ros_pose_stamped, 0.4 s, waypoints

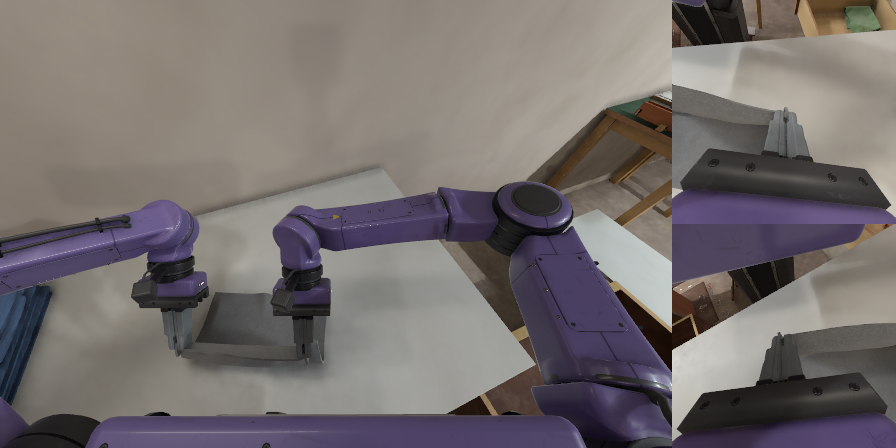R 231 57 935, -67 0 -74, 0 100 0, 4. L 244 285 936, -67 0 -74, 0 100 0, 5. Base. Head 0 52. Camera 125 0 1426, 62 0 -78, 0 -100 0
right_pose: {position: {x: 0.2314, y: 0.0567, z: 0.9353}, orientation: {x: -0.002, y: -0.933, z: 0.002, w: 0.361}}
right_gripper: {position: 0.0036}
left_pose: {position: {x: 0.2444, y: 0.2852, z: 0.9358}, orientation: {x: -0.002, y: -0.933, z: 0.000, w: 0.361}}
left_gripper: {position: 0.0051}
base: {forward: 0.0000, left: 0.0000, turn_left: 0.000}
head: {pan: -0.001, tilt: 0.901}

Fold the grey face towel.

right_pose: {position: {x: 0.2654, y: 0.0561, z: 0.9049}, orientation: {x: -0.003, y: -0.937, z: 0.000, w: 0.350}}
right_gripper: {position: 0.0006}
left_pose: {position: {x: 0.2785, y: 0.2850, z: 0.9054}, orientation: {x: -0.001, y: -0.937, z: 0.000, w: 0.350}}
left_gripper: {position: 0.0070}
base: {forward: 0.0001, left: 0.0000, turn_left: 0.000}
head: {pan: 0.000, tilt: 0.901}
